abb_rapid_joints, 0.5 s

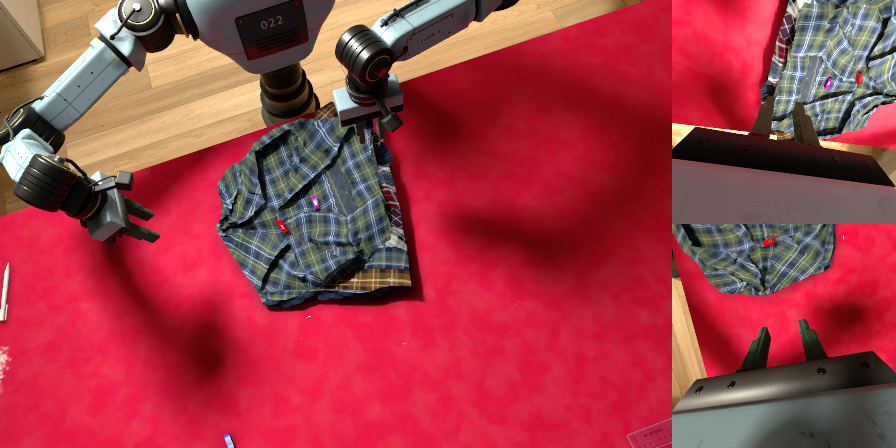R joints 71 63 -42 96 -77 106 -59, 435 -340 209, 6 39 -92, 99 6 9, 40. L joints 111 30 -90 102 110 -96 69, 410 100 222, 1 1 -100, -8 -100 -1, 26. Torso joints 162. Camera 990 -78 1108, -43 6 -90, 32 94 -9
T_ROB_R: MoveAbsJ [70.7,62.5,-41.6,96.1,-76.9,106.4,-58.7], vmax, fine, tool0;
T_ROB_R: g_MoveTo 40.5;
T_ROB_L: MoveAbsJ [111.2,29.7,-90.2,101.6,109.5,-96.4,68.6], vmax, fine, tool0;
T_ROB_L: g_MoveTo 26.3;
Set_torso [162.5];

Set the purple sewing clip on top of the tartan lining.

Stop;
